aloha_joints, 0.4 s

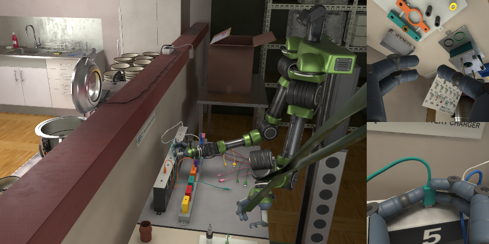R joints -14 8 68 127 -18 -47, 713 -97 178, 98 -20 5, -21 -97 14, 8, tips 0 -12 126, 12 11 129, -12 15 132. L joints 62 10 123 -25 -99 -113, 291 657 293, 37 20 -91, -65 75 -9, 25, tips 0 22 129, 12 -20 131, -12 -20 131. Torso joints 717. Base. Camera 360 1651 1097, 15 -91 -39, -99 -17 1
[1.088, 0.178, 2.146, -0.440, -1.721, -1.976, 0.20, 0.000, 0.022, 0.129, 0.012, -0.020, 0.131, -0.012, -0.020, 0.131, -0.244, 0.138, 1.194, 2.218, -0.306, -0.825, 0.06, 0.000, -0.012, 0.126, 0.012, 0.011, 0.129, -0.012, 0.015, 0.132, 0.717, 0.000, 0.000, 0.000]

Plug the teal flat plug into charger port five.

[1.083, 0.182, 2.143, -0.444, -1.724, -1.975, 0.20, 0.000, 0.021, 0.130, 0.012, -0.021, 0.131, -0.012, -0.021, 0.131, -0.243, 0.157, 1.124, 2.320, -0.334, -0.928, 0.00, 0.000, 0.000, 0.119, 0.012, 0.000, 0.123, -0.012, 0.000, 0.123, 0.716, 0.000, 0.000, 0.000]
